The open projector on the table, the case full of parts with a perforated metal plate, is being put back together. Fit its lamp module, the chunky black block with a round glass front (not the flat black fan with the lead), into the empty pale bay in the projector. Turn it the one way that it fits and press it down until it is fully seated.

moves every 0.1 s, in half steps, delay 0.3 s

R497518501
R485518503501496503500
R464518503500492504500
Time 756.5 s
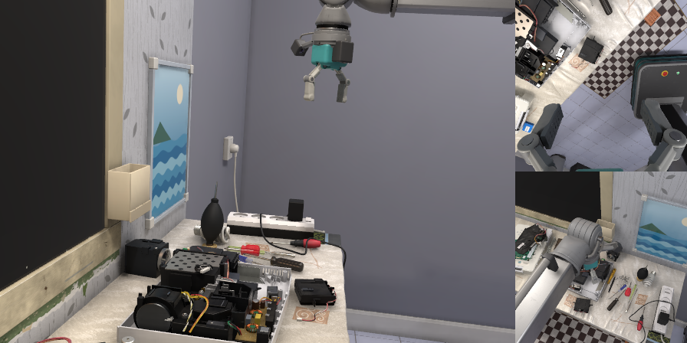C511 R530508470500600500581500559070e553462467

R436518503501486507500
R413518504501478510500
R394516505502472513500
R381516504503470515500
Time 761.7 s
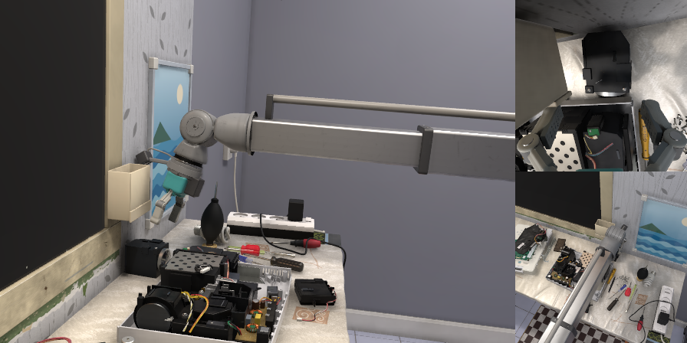C511 R458571474468594488525521594070e496528476

R490522501
R487522499
R487522499
hold
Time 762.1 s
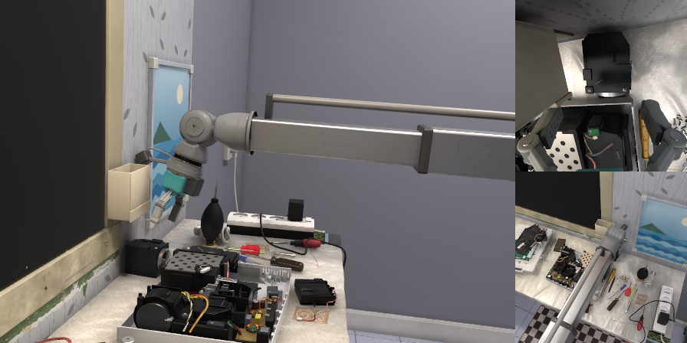C511 R457571474468594488525521594070e496528476

hold
hold
R497526501
R497540501e513518484
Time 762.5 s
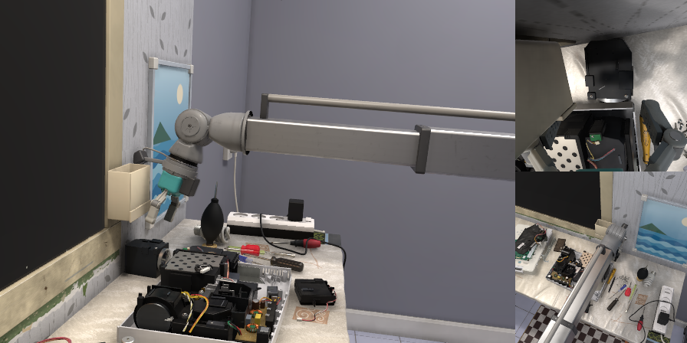C511 R455571474468594488525521594070e494528476

R497556501e513534484
R499570502e512542484
R500576500e510546483
R498572499e512544484
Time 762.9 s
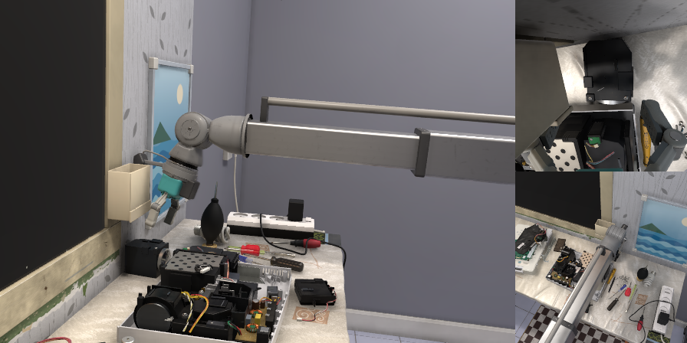C511 R455573474468594488525521594070e494529476

R497564501e513542484
R497546501e515526485
hold
hold
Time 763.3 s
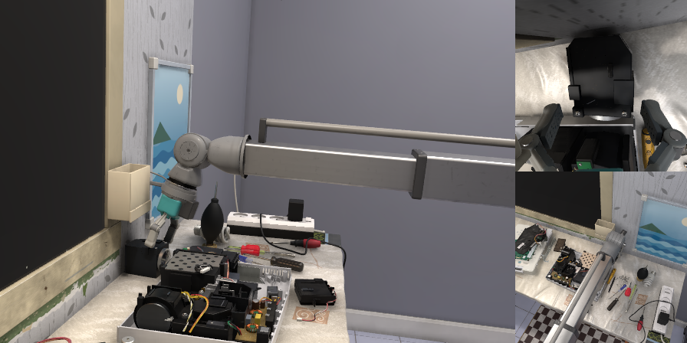C511 R455585473468594488525521594070e494541476

hold
R499522502
R499522502500500500472
hold
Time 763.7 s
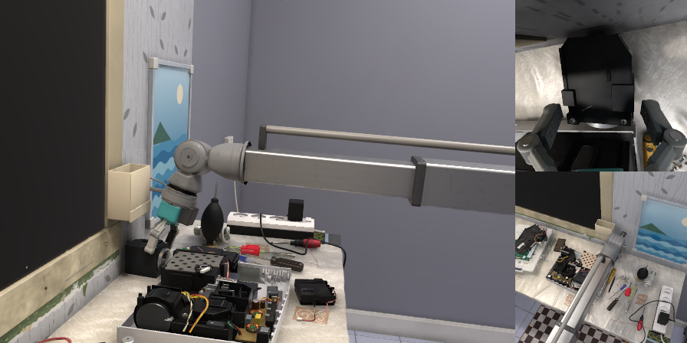C511 R455585473468594488525521594070e494542476

hold
hold
hold
hold
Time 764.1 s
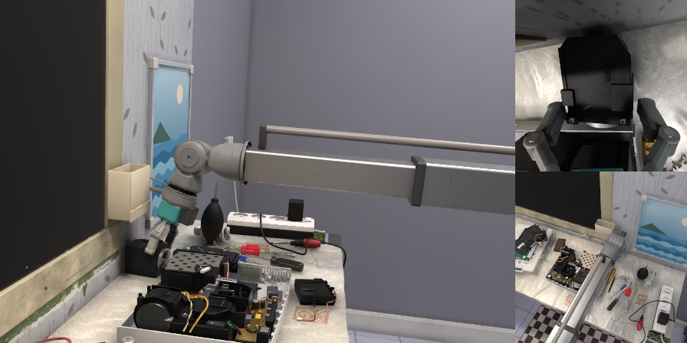C511 R456585474468594488525521594061e494542476

hold
hold
R501522507
R503522515
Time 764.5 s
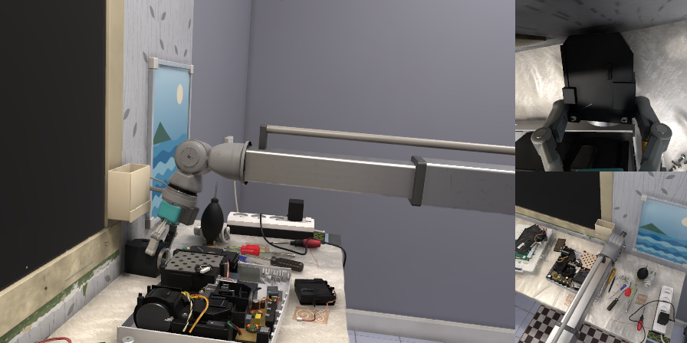C511 R456585474468594488525521594057e494542476

R507522529
R510522535
R512522541
R513522539
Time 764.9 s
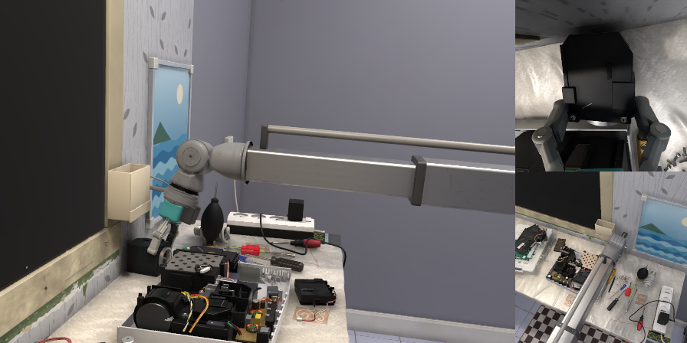C511 R456585476468594488525521594056e495542477

R509522533
R505522524501500498514
R501524514
hold
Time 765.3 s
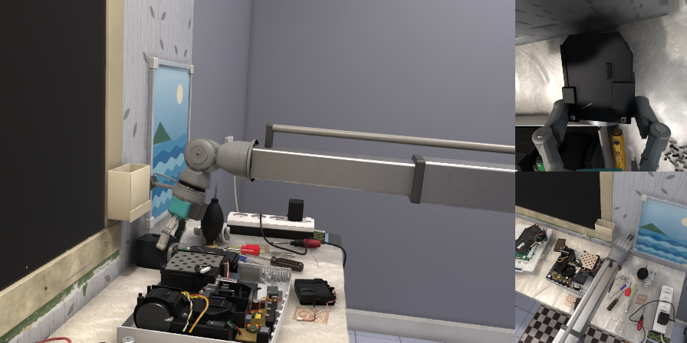C511 R459585483468594488525521594056e497542484

R499522502
hold
hold
hold
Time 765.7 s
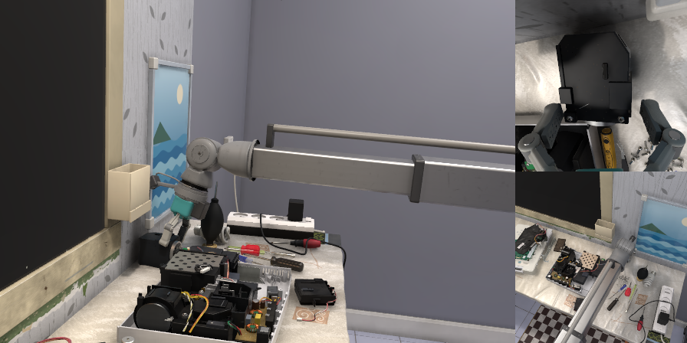C511 R460585485468594488525520595070e498542486

R498518499
R498506499e513484484
R499494502e514474487
R499492502e514472487
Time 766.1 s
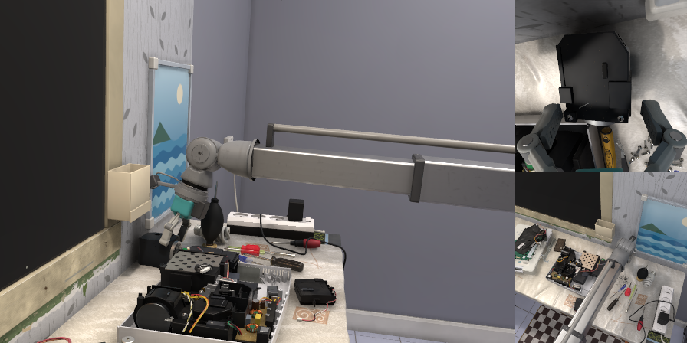C511 R460585486469594488525520595070e498542486

R497504501e512482486
hold
hold
hold
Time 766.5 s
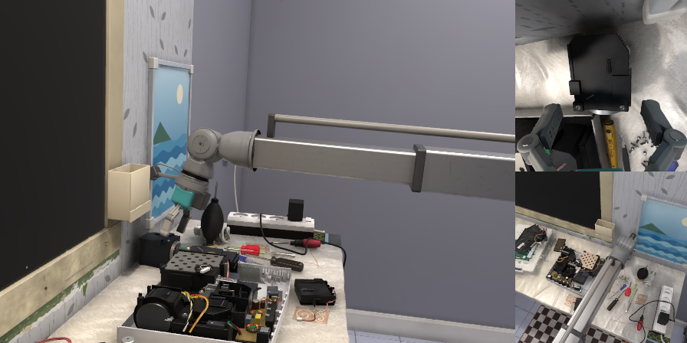C511 R460580485468594488525520595070e498537486

hold
R497526501500500496500
R493530501502498488500
R487532502505498480500
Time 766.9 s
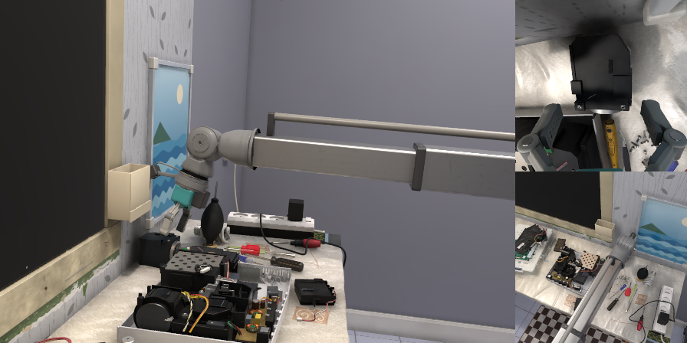C511 R460580485469594488525520595070e498537486

R485532503507498474500
R485532503508496473500
R486530501507496474500
R488526500506498478500
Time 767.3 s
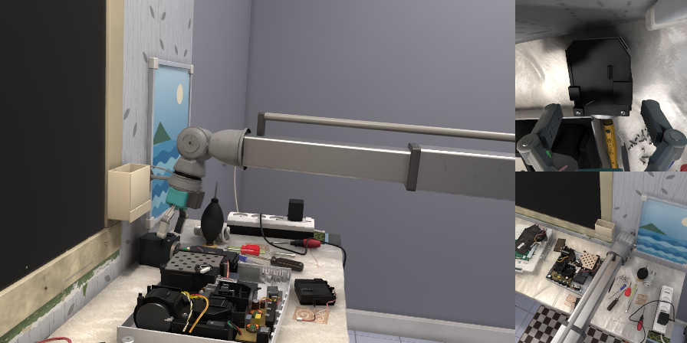C511 R459582486479597490527515595070e493537486

R493524501504498484500
R495524502503498490500
hold
hold
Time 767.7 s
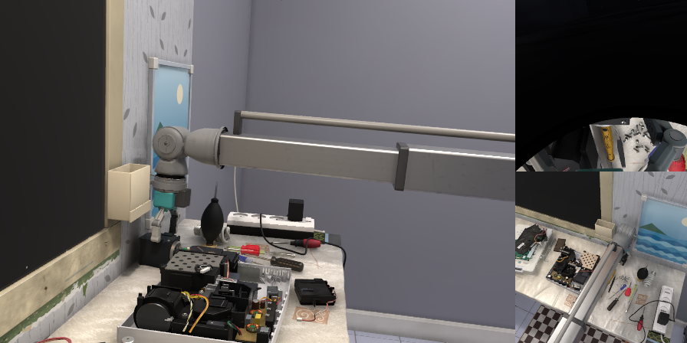C511 R456583486496600495526506596070e482537484

hold
R497522501500500500472
hold
hold
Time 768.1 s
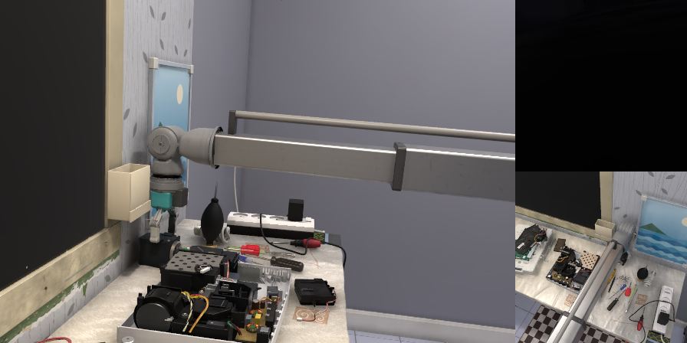C511 R456583486499600496526504597070e479537484

R499524502
hold
hold
hold
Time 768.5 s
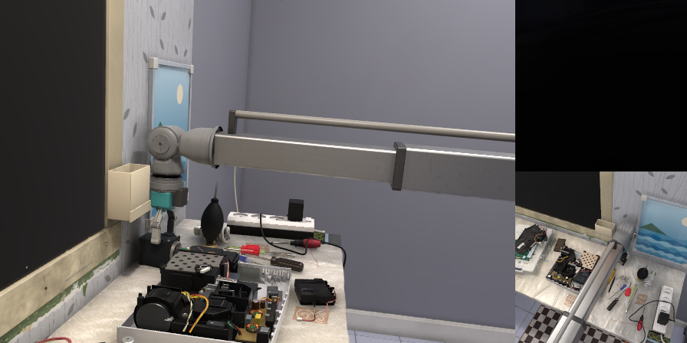C511 R456583486499600496526504597058e479537484

hold
hold
hold
R497520501
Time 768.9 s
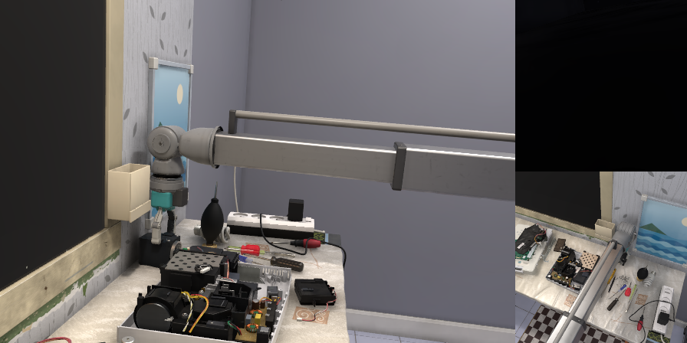C511 R456583486499600496526505597058e479537484

R497508501e513486484
R498492499e513470484
R500476500e513460484
R499466502e515456485
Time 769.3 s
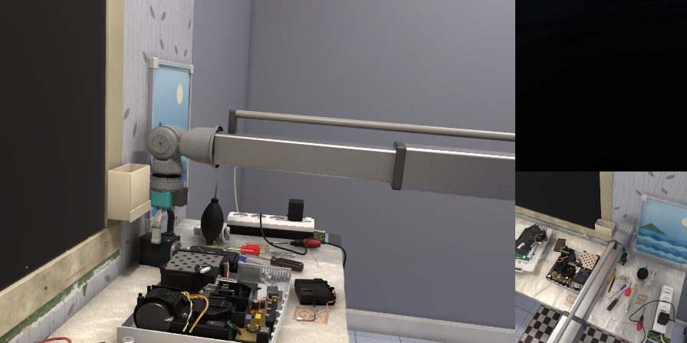C511 R456582486499600496526504597057e479537484

R497464501e515454485
R497464501e513456484
R498466499e514456483
R499466502e516456484
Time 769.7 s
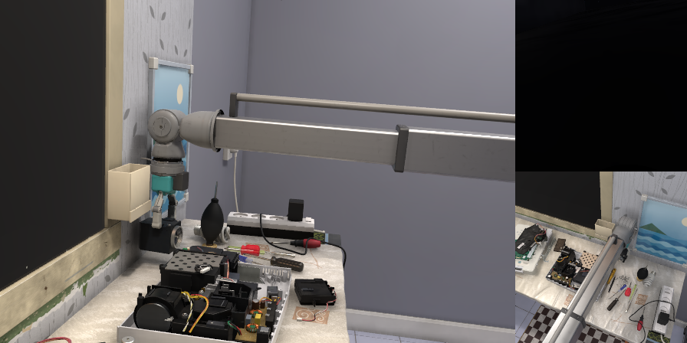C511 R456573486499600496526505597057e479529484

R497468501e514456483
R497476501e514456483
R497492501e514470483
hold
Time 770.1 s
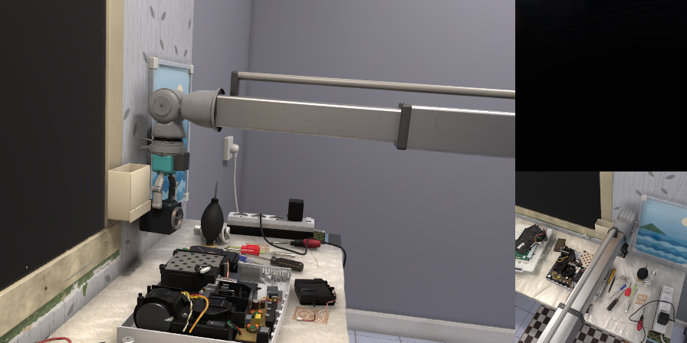C511 R456562486499600496526505597057e479516484

hold
hold
hold
R510524494500510500500
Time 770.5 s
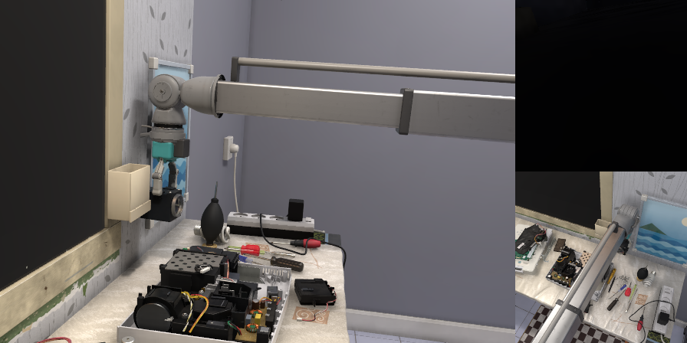C511 R456558486499600496526504597057e479512484

R520524488500520500500
R531522481500530500500
R541522475500538500500
R551522471500546500500
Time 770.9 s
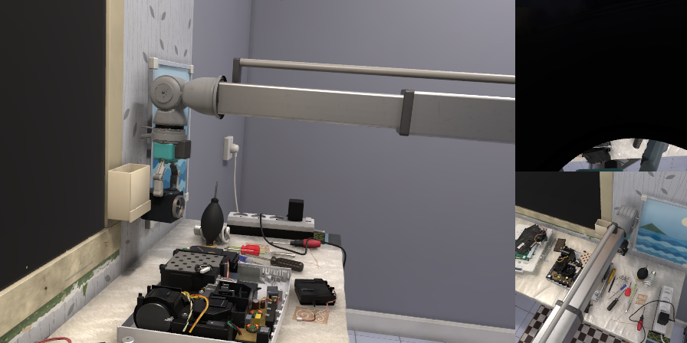C511 R457558485499600496530504595057e480512484

R556520469500552500500
R557522468500554500500
R556522465498552499500
R556522465498552499500
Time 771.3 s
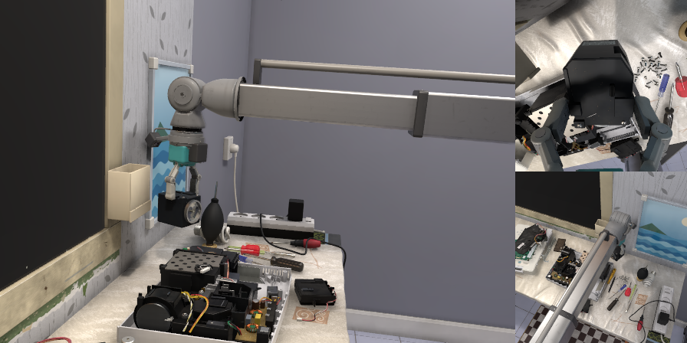C511 R469558479497600497562505579057e493512477

R557520468501554498500
R557520468501554498500
R555520467500554500500
R555518467500554500500
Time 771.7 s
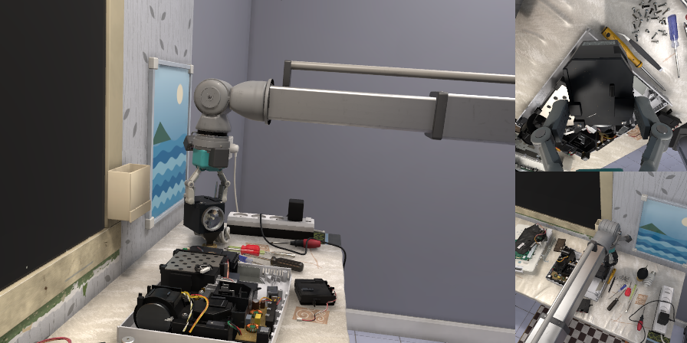C511 R480559472496600497585505553057e503512471

R557518468500552500500
R553520470498548499500
R546520475498544499500
R534518480500534500500
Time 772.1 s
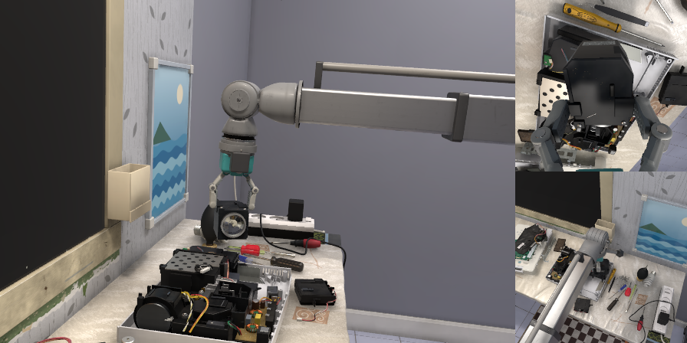C511 R492559464495600500599505515057e516512463

R525518484501524498500
R512518491501512498500
R501518498500504500500
hold
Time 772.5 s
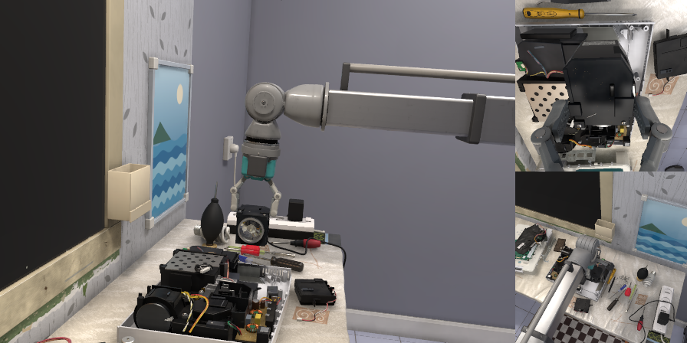C511 R501559459495600501599505486057e526512458

hold
R497520501
R497528501e514512483
R499544502e514528483
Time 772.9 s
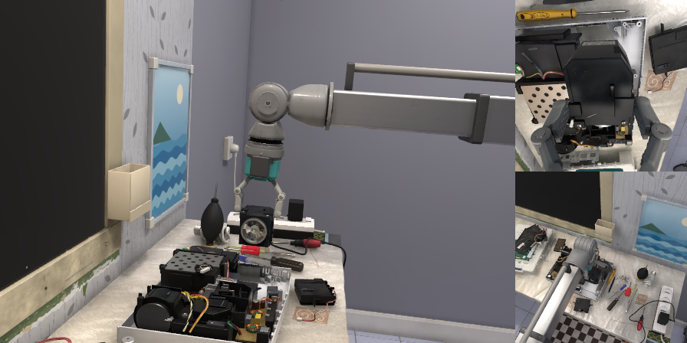C511 R502559458495600501598505483057e528512456

R499562502e514538483
R497570501e514546483
R498570499e512546484
R498564499e514544483
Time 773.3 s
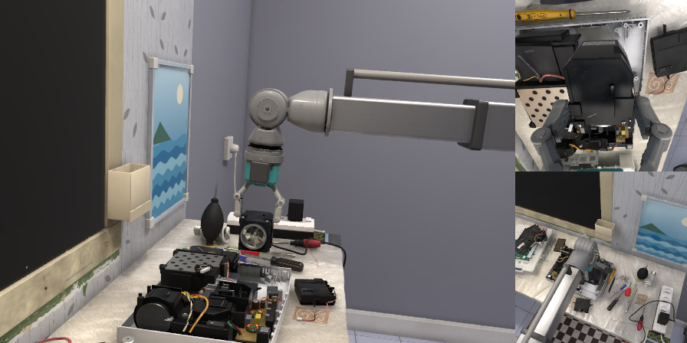C511 R502564459495600501598505483057e528517457

R499548502e513532484
hold
hold
R498516499
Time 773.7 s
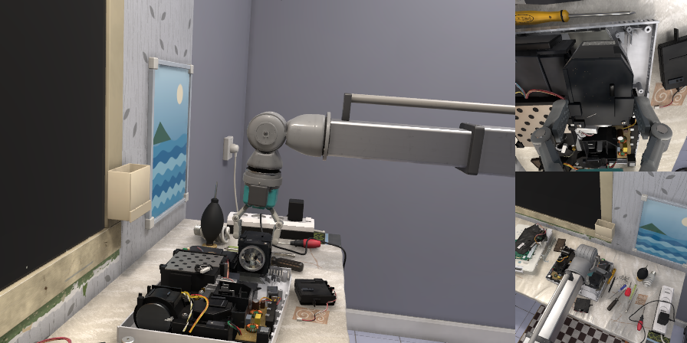C511 R502572458495600501598505483057e528525456

hold
hold
hold
R498518499500498500500
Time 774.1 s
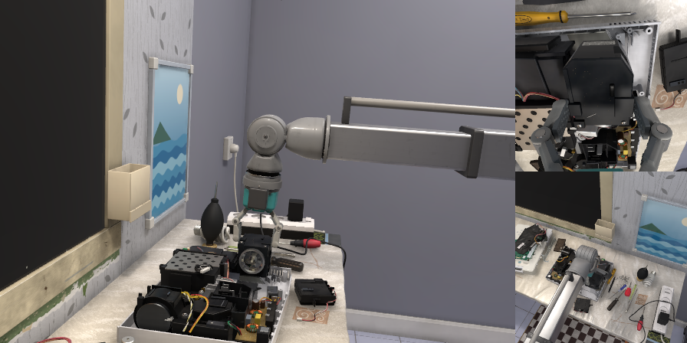C511 R502573458495600501598505483057e528526456

hold
hold
R497518501
hold
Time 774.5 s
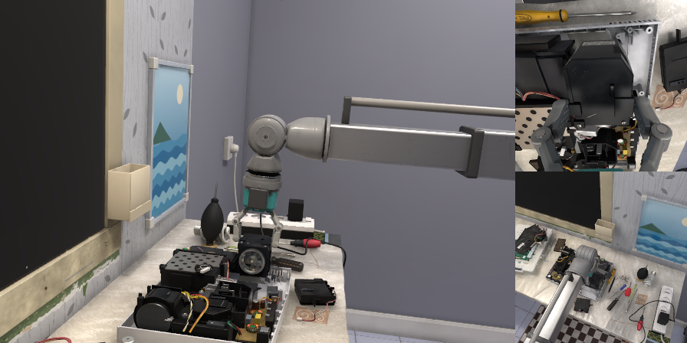C511 R502573458495600501599505484057e528526456

hold
hold
R497520501
R497522501
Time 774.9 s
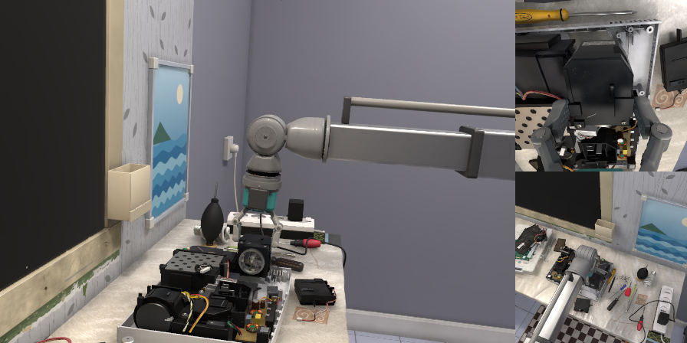C511 R502573458495600501599505484057e528526456

R499522502
R500522500
R498524499
R497526501
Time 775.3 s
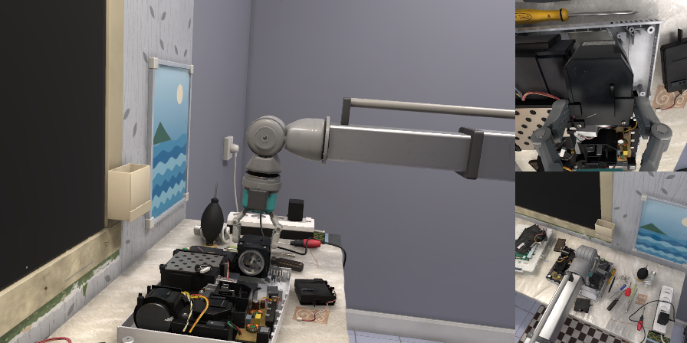C511 R502573458495600501599505484057e528527456

R499526502
R499528502
R497528501
R497528501
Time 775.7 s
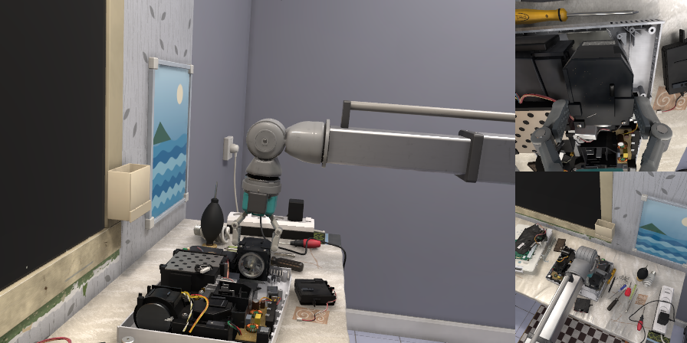C511 R502575458495600501599505484057e528528456

R497528501
R500528500
R500528500
R499526502
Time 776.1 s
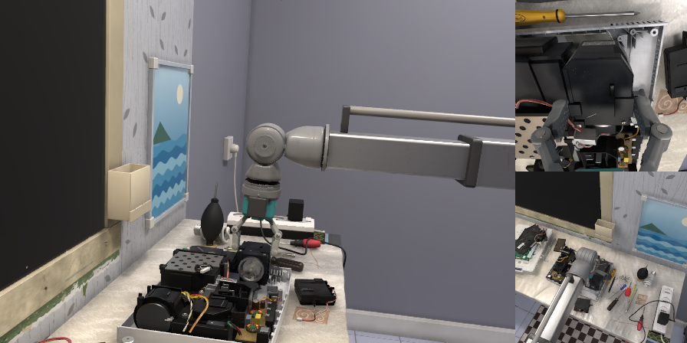C511 R502577458495600501599505484057e528530456

R497526501
R497526501
R497526501
R497524501
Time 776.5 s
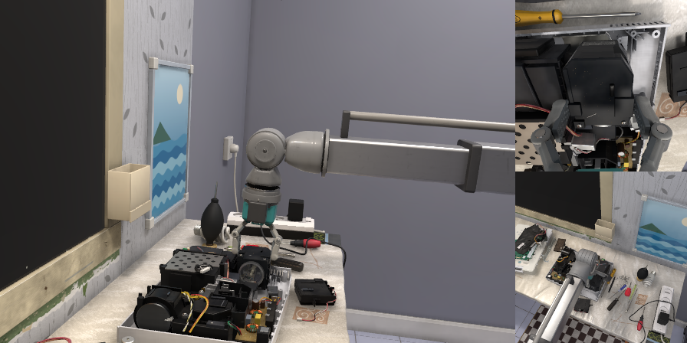C511 R502579458495600501599505484057e528532456

R499524502
R500522500
hold
R497520501
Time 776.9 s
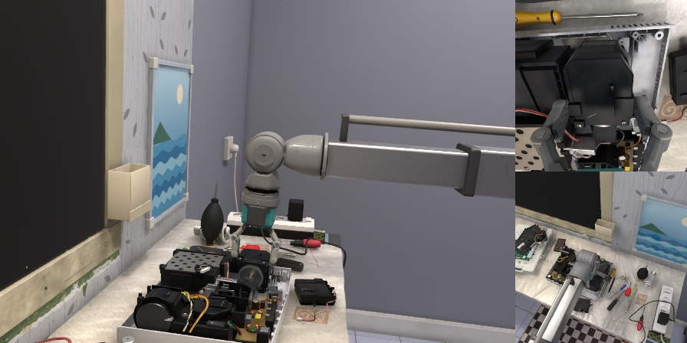C511 R502580458495600501599505484057e528534456

R497520501
hold
hold
R497518501500500500510
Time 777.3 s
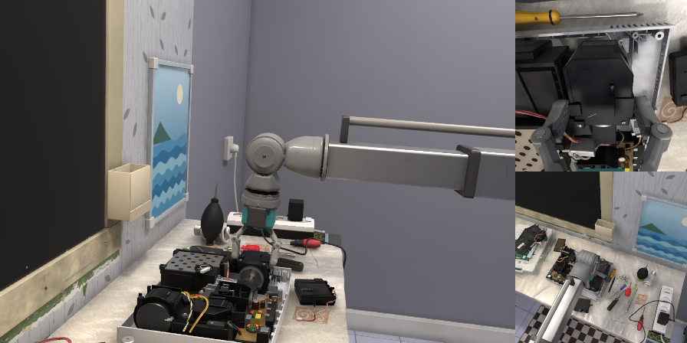C511 R502581458495600501599505484057e528534456

R497518501500500500509
hold
hold
hold
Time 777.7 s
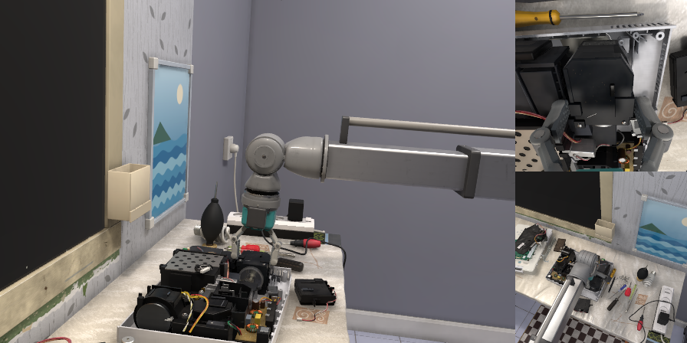C511 R502581458495600501599505484061e528534456

hold
R499516502
R499506502e512488486
R500494500e513476484
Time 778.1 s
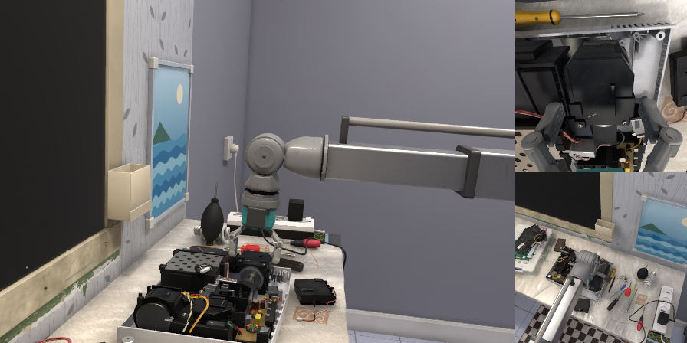C511 R502581458495600501599505484067e528534456

R498490499e512472484
R497500501e511482485
hold
hold
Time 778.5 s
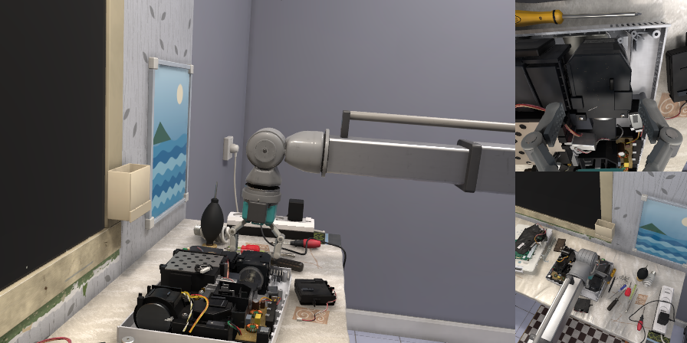C511 R502578458495600501599505484067e528532456

hold
hold
R498518499500500500463
hold
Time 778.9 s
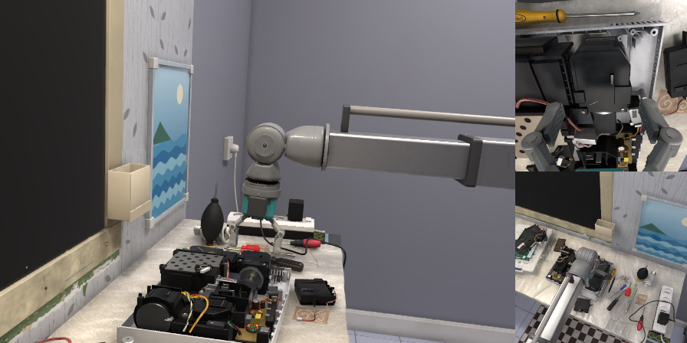C511 R502576458495600501599505484067e528530456

hold
R499518502
hold
hold
